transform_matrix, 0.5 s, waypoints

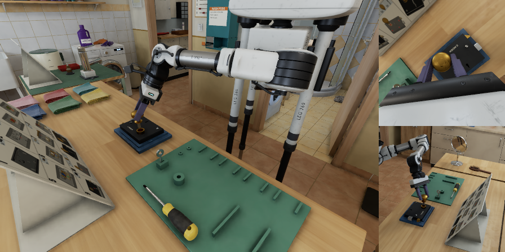R 658 -325 117, 38 -34 -86, -66 -75 0, 43. Base. Camera 1050 165 435, -70 -48 -52, -56 83 -1
matrix: 0.646 -0.663 0.378 0.658 -0.569 -0.748 -0.340 -0.325 0.509 0.005 -0.861 0.117; gripper: 0.043
base: 0.000 0.000 0.000

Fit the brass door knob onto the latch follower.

matrix: 0.642 -0.669 0.374 0.656 -0.569 -0.743 -0.352 -0.323 0.513 0.013 -0.858 0.114; gripper: 0.033
